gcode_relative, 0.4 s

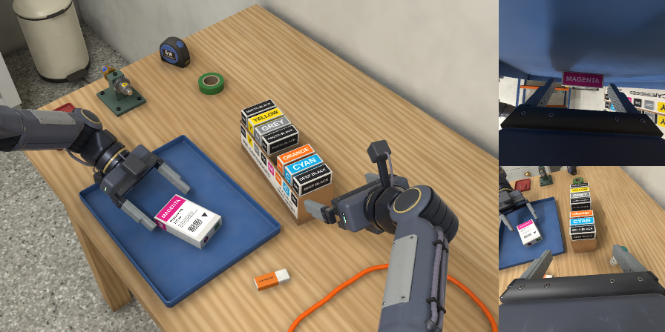R 679 66 161, 21 78 -60, 97 -26 0, 110. L 501 345 33, 23 -85 -47, 97 26 0, 96. Camera 153 -331 934, 43 52 -73, 74 -67 -4

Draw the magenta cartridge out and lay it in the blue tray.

T2 G91 G1 X-5.7 Y21.5 Z69.1
